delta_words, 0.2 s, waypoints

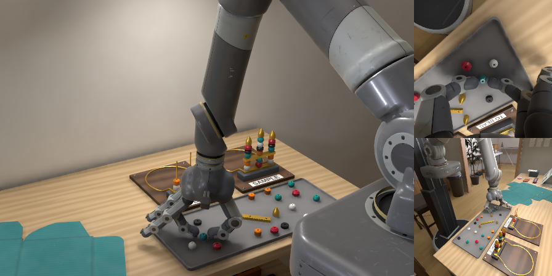R 14 766 1145, -5 100 1, -99 -5 11, 17, tips 0 -21 158, 30 122 160, 0 19 160, -30 122 159. Camera 782, 1 42 91, 100 -3 0

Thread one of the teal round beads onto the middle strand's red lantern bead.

R right 0 tipaway 0 close 10t500505500i500503497m500495500r500503498
